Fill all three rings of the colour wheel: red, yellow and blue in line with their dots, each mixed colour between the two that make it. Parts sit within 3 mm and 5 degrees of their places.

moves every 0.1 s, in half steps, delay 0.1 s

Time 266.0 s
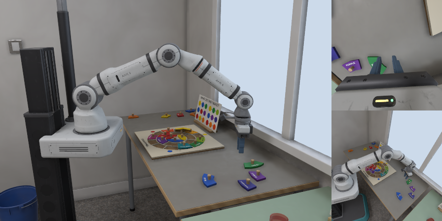C515 R584629554499600500508500600030e504524559

R534502467500504498500
R521504481
R514506490
R505504495
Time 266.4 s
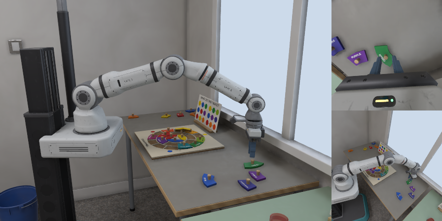C515 R592629546500600500512500599030e508534555

hold
R500498500
hold
hold
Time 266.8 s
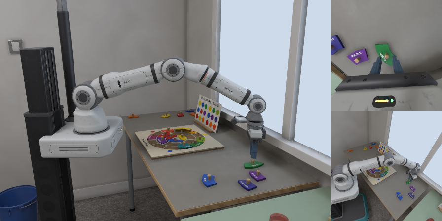C515 R593630545500600500512500599030e508536554

hold
R500510500
R502520500
R502530500
R500534502
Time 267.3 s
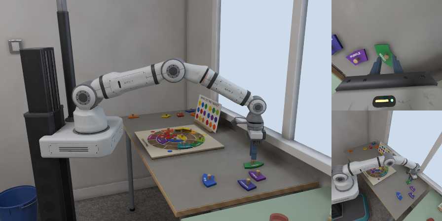C515 R593632545500600500512500599030e509537554

R500528502
R500518500
R500508500
hold
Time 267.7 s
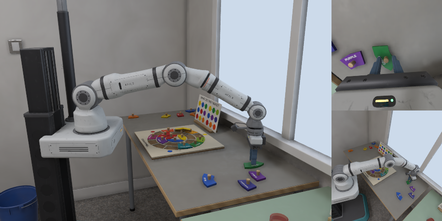C515 R594638545500600500512500599030e510541554

hold
R500500500500500500470
hold
hold
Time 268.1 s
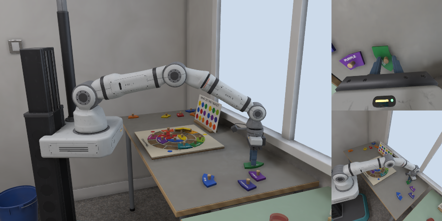C515 R594638545500600500512500599030e510541554

hold
hold
hold
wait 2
R498482500
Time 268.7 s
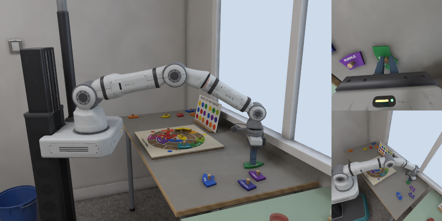C515 R594638545500600500512500599013e510542554

R493462505
R476444522
R454442545500498500500
R432454568500492500500
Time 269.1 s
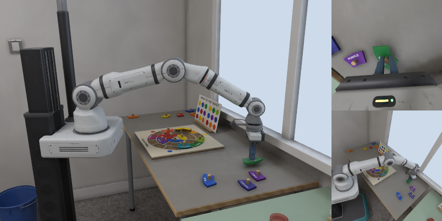C515 R591632547500600500512500599013e508534555

R418476582500488502500
R410492589500484502500
R409498588500478502500
R409498588500476500500
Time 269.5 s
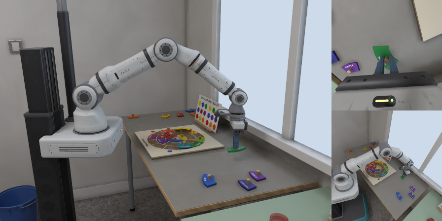C515 R575626563500600500504500600013e500514564

R409498588502476500500
R410498589502476502500
R411498587500474502500
R410498589500474500500
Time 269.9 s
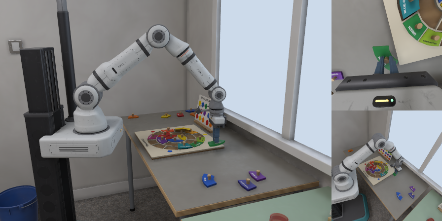C515 R556626582500600500486500599013e491502574

R409500588500476500500
R411506585502480502500
R418512580502486502500
R437522561500492500500
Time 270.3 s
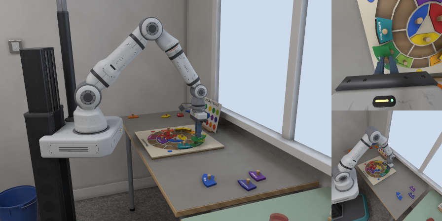C515 R536626600500600500469500595013e482494585

R457528542500496500500
R478528521
R492524509
R498516502
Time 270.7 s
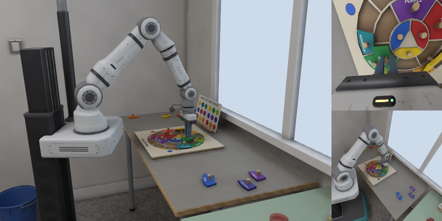C515 R526632610500600500465500594013e481495592

R500510500
hold
hold
hold
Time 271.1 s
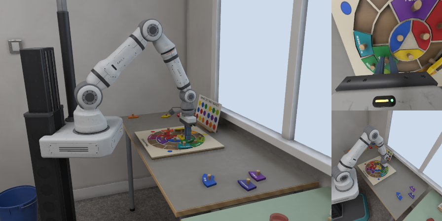C515 R526634610500600500466500594013e482496593

hold
R500500500
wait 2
R500502500
R500504500
R500506500
R500508500
R500508500
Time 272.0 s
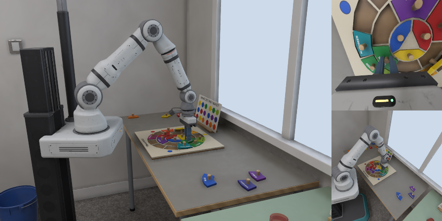C515 R526635610500600500466500594013e482497593

R500506500
hold
R500500500
R500500500
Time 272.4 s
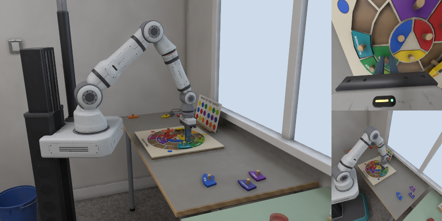C515 R526637610500600500466500594013e483498593

hold
R500500500500500500517
hold
hold
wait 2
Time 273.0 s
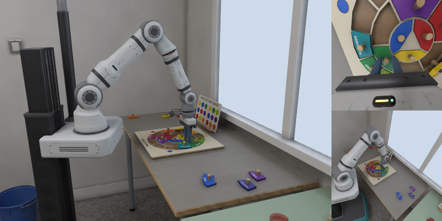C515 R526637610500600500466500594030e483498593

hold
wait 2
R501482494
R503466484
R506460450500504500500
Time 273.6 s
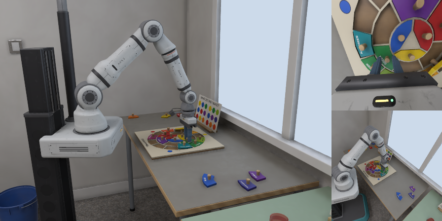C515 R526634609500600500466500594030e483497593

R512468415500508500500
R517480385500518500500
R519490373500526500500
R517498369500532502500
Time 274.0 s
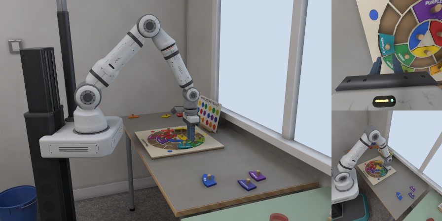C515 R529629590500600500474500597030e481492582

R517500369500536502500
R517502369498536500500
R519500369498536500500
R519500369498536500500
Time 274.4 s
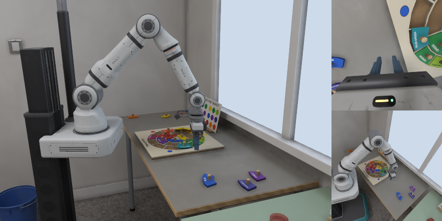C515 R533629562500600500500500600030e483492566

R519500369498536500500
R519500369498536500500
R519500371500534500500
R517502381500530500500
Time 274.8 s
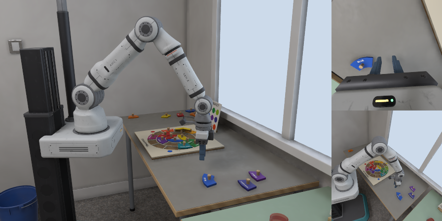C515 R538628535500600500526500597030e484496550

R513504395498522500500
R511504421498512500500
R507504446
R505504470498502500500
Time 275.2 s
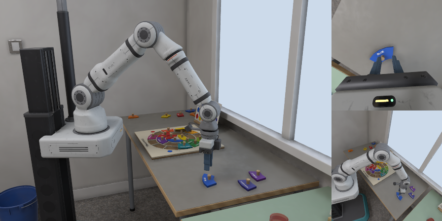C515 R541629515500600501539500592030e485501537

R503506484
hold
hold
R500500500
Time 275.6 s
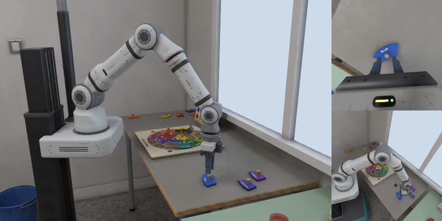C515 R541630512500600500540500592030e485502535

hold
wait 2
R500508500
R500520500
R500532500
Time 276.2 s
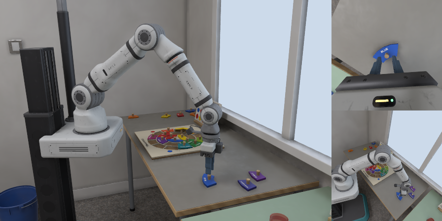C515 R541632511500600500540500592030e486503535

R500536500
R500530500
R500520500
hold
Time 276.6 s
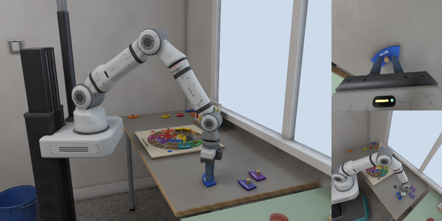C515 R542638511500600500540500592030e488507534

hold
R498498500500500500470
hold
R500500500
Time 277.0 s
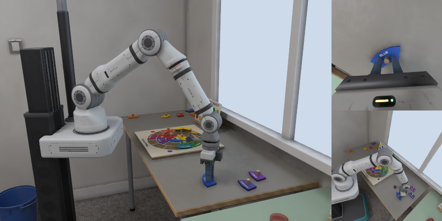C515 R541639511500600500540500592023e489508533

hold
hold
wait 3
R500482502
R496462510
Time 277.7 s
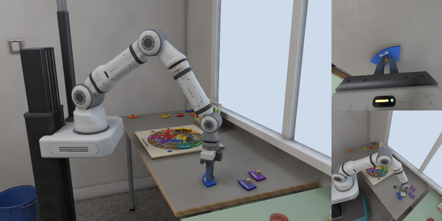C515 R541639511500600500540500592013e489508533

R488444535500498498500
R477440563500494500500
R466454594500480500500
R459476613502466500500
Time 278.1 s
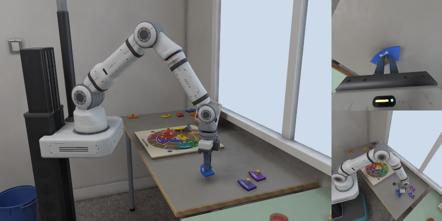C515 R539629518500600500538500593013e484499539

R456492622502450500500
R455498624502438502500
R455500624500432502500
R456500622500430500500
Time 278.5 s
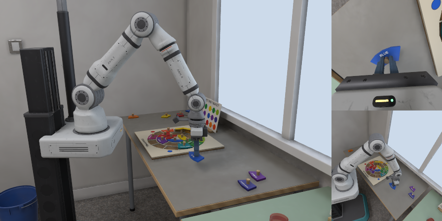C515 R530626543500600500504500600013e479490553

R456500622502430500500
R456498622502430500500
R456500622502430500500
R456500622502434500500
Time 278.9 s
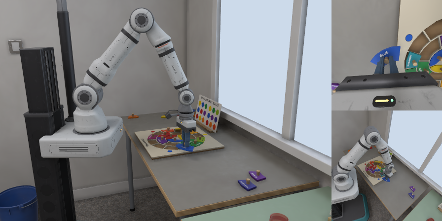C515 R519626573500600499449501586013e475485572

R458504623502442500500
R459510617502454500500
R467522592502472500500
R478530561500488500500
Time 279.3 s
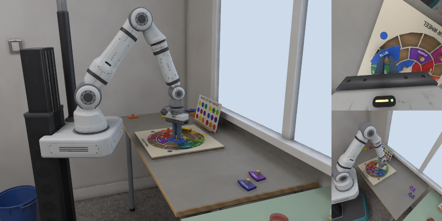C515 R510627595501600500422501562013e472485583

R491532533500496502500
R495528515
R499518504502500500500
R500510500
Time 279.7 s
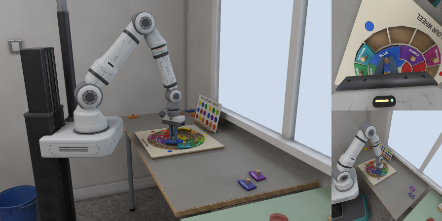C515 R507633604500600499418500557013e475489591

R502506498
hold
hold
hold
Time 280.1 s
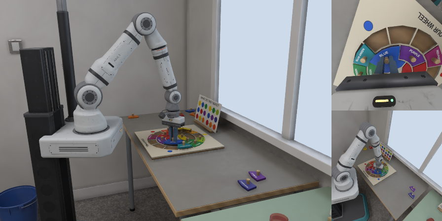C515 R507634604500600500418500557013e475490591

hold
R500508498503500507500
R500508498508498511500
R500510498509498510500
R500514500507498507500
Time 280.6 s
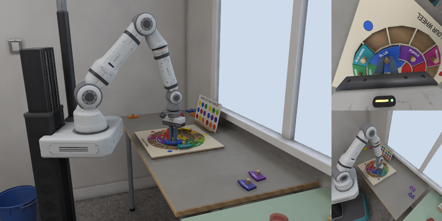C515 R507634604497600502418497557013e476490590

R500518500
R500520498
R502524498
R502526498
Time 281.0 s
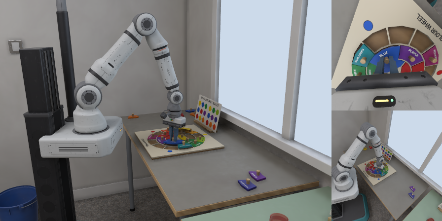C515 R507634604496600503417495556013e477490589

hold
R500526498
hold
hold
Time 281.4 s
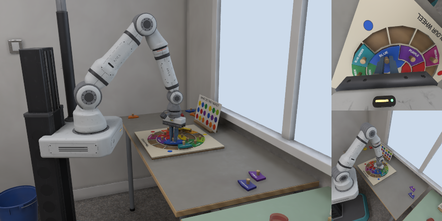C515 R507634604497600502417496556013e477490590

R500520498
R500514498
R500512498
R500512500
R500512500
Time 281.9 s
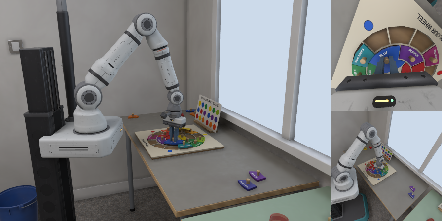C515 R507634604496600503417495556013e477490589

hold
hold
hold
hold
R498514500505500505500
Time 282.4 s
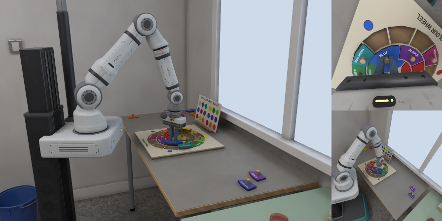C515 R507634604496600503417494556013e477490589

R498518500507500505500
R498520500507500507500
R498522498507500507500
R498526498
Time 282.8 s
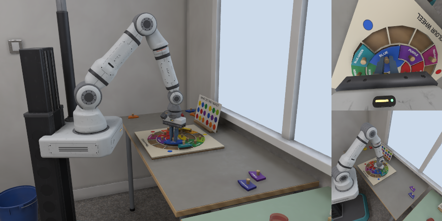C515 R507634604495600505417493555013e477490589

R498530498
R499532496
R499534494
hold
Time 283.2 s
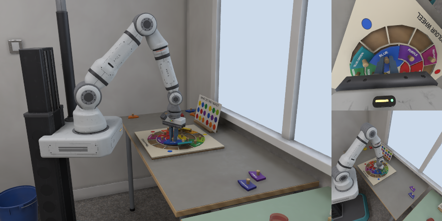C515 R506635605495600508416492554013e478491588

hold
hold
R504518490
R504514490
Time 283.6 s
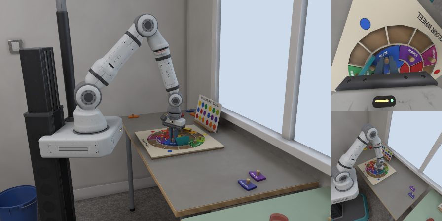C515 R507635605495599509417491554013e478491588

R504512490
R504510490
hold
R503510492
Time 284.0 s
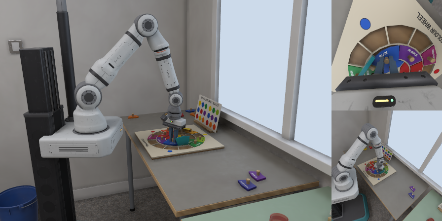C515 R507635605494599509417490554013e478491588

hold
hold
hold
R504510490491508503500
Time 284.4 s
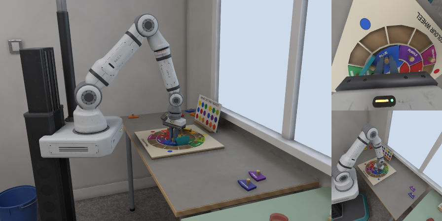C515 R507635605494599509417490555013e478491588

R504510488488512502500
R506510487486512502500
R506508487488510502500
R506508489492508501500
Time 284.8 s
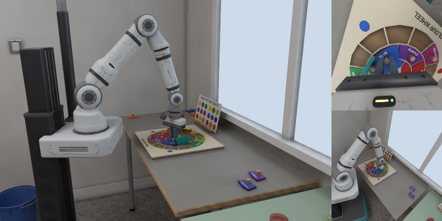C515 R507635604493600503420493560013e478491590

R506506491
hold
hold
hold
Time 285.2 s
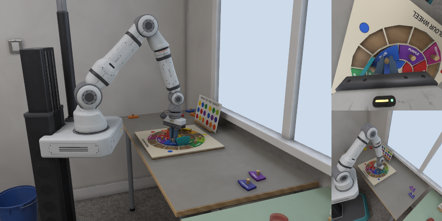C515 R507635604493600501422494562013e478492590

hold
hold
R506506491491508503500
R506506489485516504500
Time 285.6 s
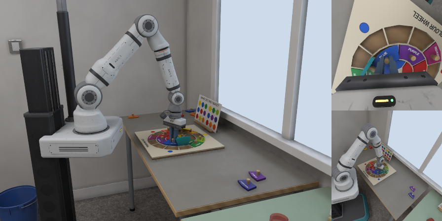C515 R507635604493600500422494563013e478492591

R506506489483518503500
R506504489486514502500
R506504489490510498500
hold
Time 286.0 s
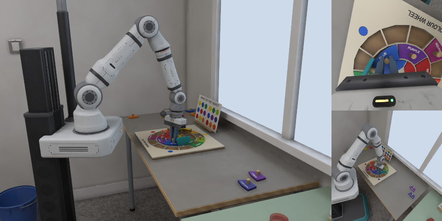C515 R507635603490599494428497570013e478493592

hold
hold
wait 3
R506504491490510500500
R504504488483516503500
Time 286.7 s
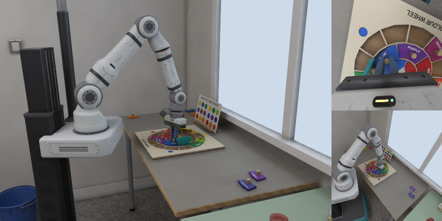C515 R507635603490599492430498571013e478493593

R504504487481518503500
R506504487484516501500
R506504489488510498500
hold
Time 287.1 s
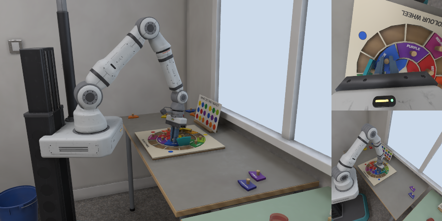C515 R507635602485598485438503578013e479494595

hold
hold
hold
hold
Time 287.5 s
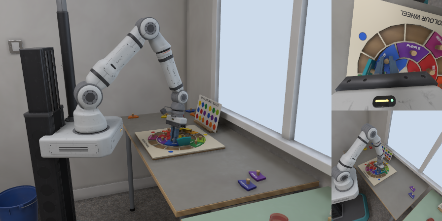C515 R507635602486598484438504579013e479494595

hold
R504504488489510502500
R504504488481518505500
R504504488479520505500
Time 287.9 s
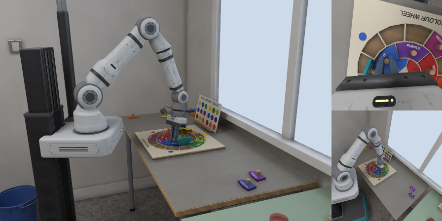C515 R507635602484597483440504580013e479495595

R504504488483516503500
R504504488489510502500
hold
hold
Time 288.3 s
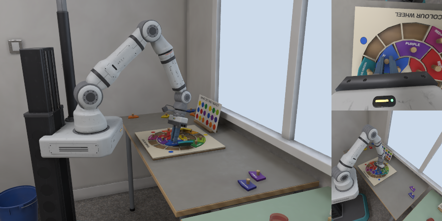C515 R507634601479594475449511585013e481497597

hold
hold
hold
hold
R499498496497502504500
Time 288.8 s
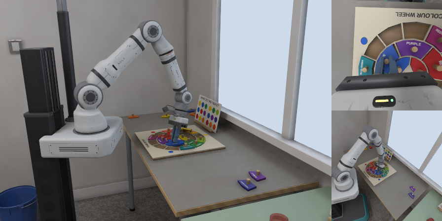C515 R508634601478594475449511585013e481498597

R497492495499506508500
R497490495500510512500
R496494497502510512500
R498502500502510512500
